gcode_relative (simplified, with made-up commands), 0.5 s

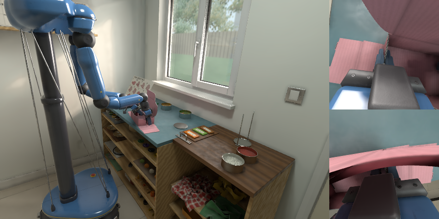R 511 -126 838, 25 0 -97, -5 -100 -1, 23. L 526 78 845, 70 -3 -71, -4 -100 0, 7. Base. Camera -41 -1308 1416, 48 81 -33, 87 -49 5

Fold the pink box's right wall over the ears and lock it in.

T1 G91 G1 X-4.3 Y-1.7 Z53.4 A0.0 B0.0 C0.0 S23.8
T2 G91 G1 X0.0 Y0.0 Z0.0 A0.0 B0.0 C0.0 S4.6
